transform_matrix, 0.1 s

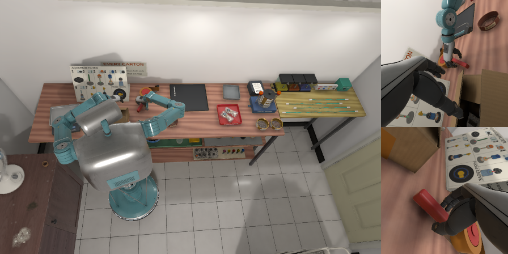R 501 -291 39, 12 -12 -99, 73 68 0, 42, tips 15 18 125, 21 75 126, 4 76 125. L 435 -90 211, 10 5 -99, -45 89 0, 91, tips 15 6 125, 21 -100 126, 4 -100 125. Base. Camera -650 -74 1734, 42 -26 -87, -38 -92 10
right matrix: -0.672 0.731 0.116 0.501 0.721 0.682 -0.124 -0.291 -0.170 0.000 -0.985 0.039; gripper: 0.042; thumb: 0.015 0.018 0.125; index: 0.021 0.075 0.126; middle: 0.004 0.076 0.125
left matrix: -0.888 -0.450 0.101 0.435 -0.447 0.893 0.049 -0.090 -0.112 -0.001 -0.994 0.211; gripper: 0.091; thumb: 0.015 0.006 0.125; index: 0.021 -0.100 0.126; middle: 0.004 -0.100 0.125
base: 0.000 0.000 0.000

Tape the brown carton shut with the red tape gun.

right matrix: -0.672 0.731 0.118 0.502 0.720 0.682 -0.125 -0.291 -0.172 0.001 -0.985 0.030
left matrix: -0.888 -0.449 0.101 0.435 -0.447 0.893 0.049 -0.090 -0.112 -0.002 -0.994 0.211
